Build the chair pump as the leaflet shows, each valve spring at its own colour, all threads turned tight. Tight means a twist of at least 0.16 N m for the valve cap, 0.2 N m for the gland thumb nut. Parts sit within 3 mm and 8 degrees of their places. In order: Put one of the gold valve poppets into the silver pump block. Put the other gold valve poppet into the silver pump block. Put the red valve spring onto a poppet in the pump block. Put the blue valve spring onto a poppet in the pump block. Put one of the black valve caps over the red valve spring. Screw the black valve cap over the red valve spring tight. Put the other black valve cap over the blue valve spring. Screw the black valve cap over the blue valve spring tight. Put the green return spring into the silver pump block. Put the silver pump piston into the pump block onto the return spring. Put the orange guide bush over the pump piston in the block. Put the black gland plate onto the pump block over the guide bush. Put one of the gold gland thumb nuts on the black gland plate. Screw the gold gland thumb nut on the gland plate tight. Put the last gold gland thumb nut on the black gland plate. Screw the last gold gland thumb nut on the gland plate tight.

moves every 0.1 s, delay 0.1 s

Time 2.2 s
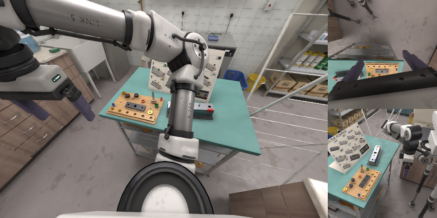C549 R439558291501600500400501501110e515533324

hold
R500497500
R500491500e500491500
R500483500e500482500
R500476500e500476500
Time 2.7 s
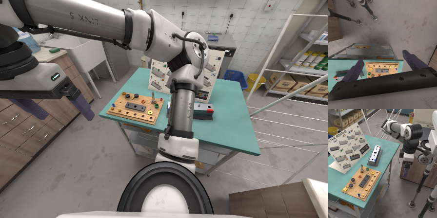C549 R439557291501600500400501501110e515534324

R500472500e499475499
R500473500e499476499
R500477500e499477500
R500478500e500478500
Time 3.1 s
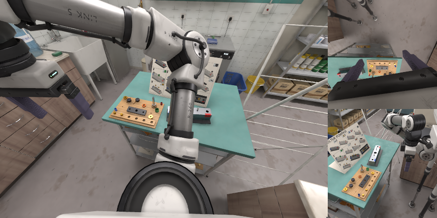C549 R439556291501600500400501501110e515533324

R500479500e500478500
R500484500e501480501
R500492500e501488502
hold
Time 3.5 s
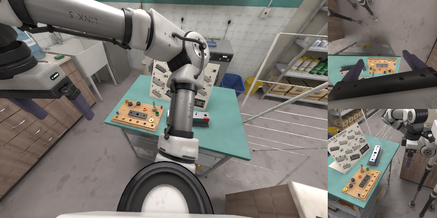C549 R439557291501600501400501501110e515534324

hold
hold
hold
hold
R500504505500501500460
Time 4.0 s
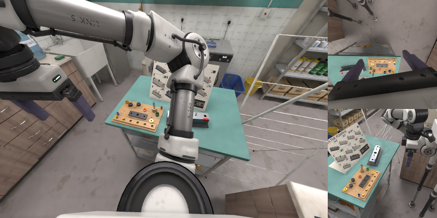C549 R439558291501600500400501501110e515533324

R500510511500503500460
R499519518500506500460
R499526525500508500500
R499534532500510500460
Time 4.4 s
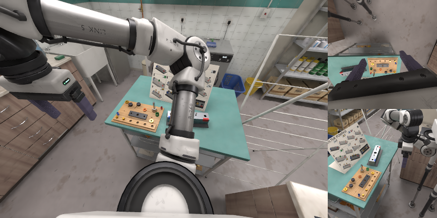C549 R439563296501600500400501507087e516535325

R499539537500511500460
R498542540500512500460
R498543541500512501473
R499544541501513501500
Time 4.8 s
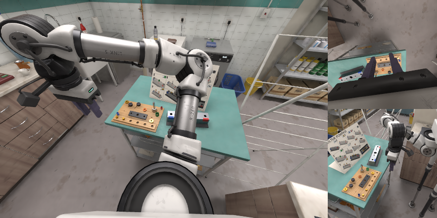C549 R438579311501600500403501523030e521544328

R499544540501513500500
R498544540500512500500
R498544540500512500500
R498545539501512501500
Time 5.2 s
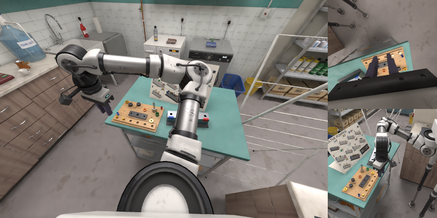C549 R437597327501600499408501539025e525553331

R499545538501512501500
R499545537501512500500
R498545535500511500500
R498541530500509500500
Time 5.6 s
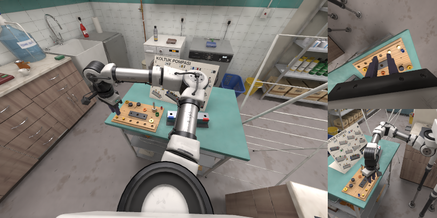C549 R437615343500600500416501554025e526562332

R499535524501507500500
R499527515501505500500
R499520508
R500511503
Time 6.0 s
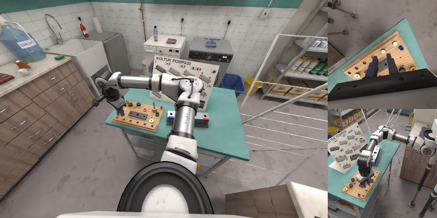C549 R437629351500600500421501561025e524569334

hold
hold
hold
R499504500
R499508500
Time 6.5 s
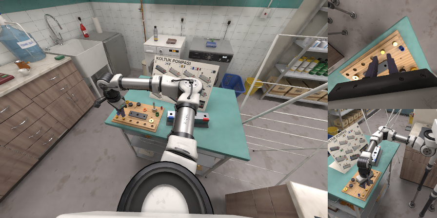C549 R437630352500600500421500561025e524571334

R499512500
R499512500
R500508499
hold
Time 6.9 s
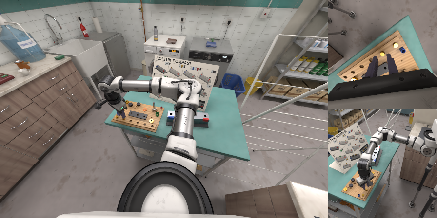C549 R436634352500600500421500561025e524573334

R500500500
hold
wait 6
R500499501
hold
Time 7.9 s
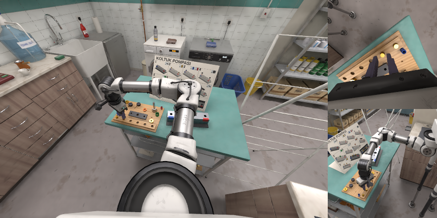C549 R436635352500600500421500561025e524573334

hold
hold
R500506499
R500511499
R500513499
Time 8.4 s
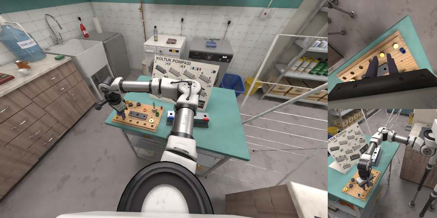C549 R436635352500600500421500561025e524573334

R500511500
R500509500
R500506500
R500503500
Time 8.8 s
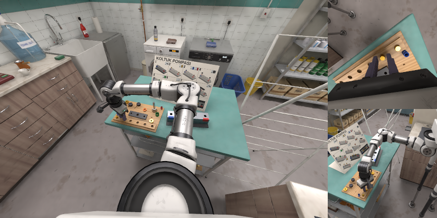C549 R436640352500600500421500561025e524575334

hold
hold
R500500500500500500475
hold
hold
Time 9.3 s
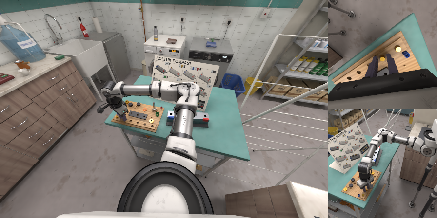C549 R436641352500600500421500561025e524576334

hold
R500499500
R500493500
R502486500
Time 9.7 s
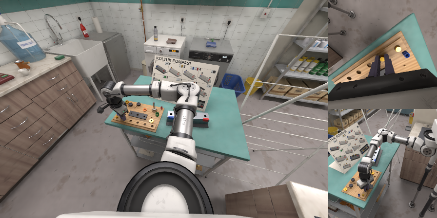C549 R436641351500600500421500561013e523576334

R511479500
R522476500
R536477500
R547480500
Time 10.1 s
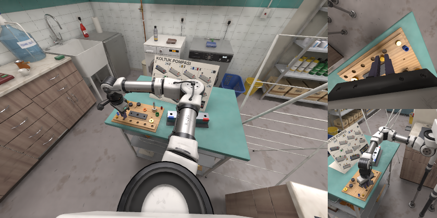C549 R440634351500600500421500561013e528572333

R554483500
R556485500
R557487500
R557488501500501500500
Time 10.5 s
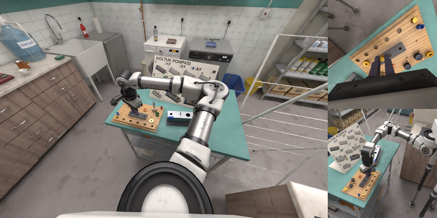C549 R461626351500600500421500561013e546568324

R558489500
R558490500
R558491500e537503462
R557492500
